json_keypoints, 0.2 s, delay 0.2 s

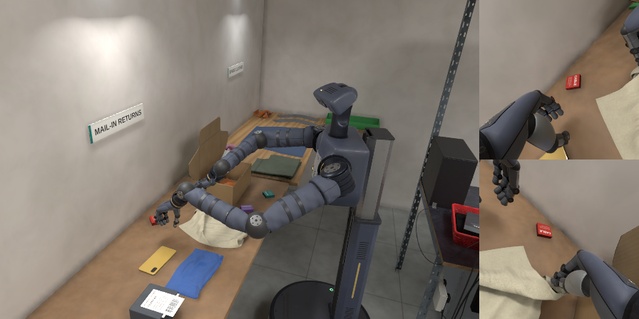R 641 -32 866, 2 0 -100, 100 -8 2, 0, tips 14 49 124, 23 49 125, 2 49 126, -12 46 122, -28 49 110. L 716 180 890, 1 -1 -100, -90 43 -2, 32, tips 15 -23 124, 21 -70 125, 4 -70 125, -12 -71 122, -28 -73 109. Base. Camera 305 1367 1742, 10 -91 -41, -99 -12 3
{"right": {"points": [639.3, -32.6, 986.3, 631.2, -31.7, 866.2, 651.2, -33.2, 866.5], "thumb": [13.7, 48.7, 123.8], "index": [22.8, 48.9, 125.3], "middle": [1.6, 49.2, 126.2], "ring": [-12.4, 46.4, 121.7], "little": [-27.6, 48.9, 109.6]}, "left": {"points": [714.3, 181.2, 1010.5, 692.5, 191.5, 890.1, 739.3, 169.3, 890.9], "thumb": [15.0, -23.3, 124.2], "index": [21.0, -69.8, 125.2], "middle": [3.9, -70.4, 125.1], "ring": [-12.2, -70.8, 121.6], "little": [-28.0, -73.3, 109.0]}, "base": [0.0, 0.0, 0.000]}

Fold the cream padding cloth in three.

{"right": {"points": [630.5, -49.6, 984.2, 622.4, -49.5, 864.1, 642.5, -51.3, 864.4], "thumb": [19.5, 78.2, 108.5], "index": [18.4, 30.7, 116.5], "middle": [5.4, 38.0, 120.1], "little": [-28.0, 49.7, 109.6]}, "left": {"points": [711.7, 150.9, 988.2, 690.3, 163.0, 867.9, 735.6, 137.1, 868.5], "thumb": [15.2, -22.8, 123.9], "index": [21.0, -70.2, 125.2], "ring": [-12.2, -71.0, 121.7], "little": [-27.9, -74.1, 108.9]}}
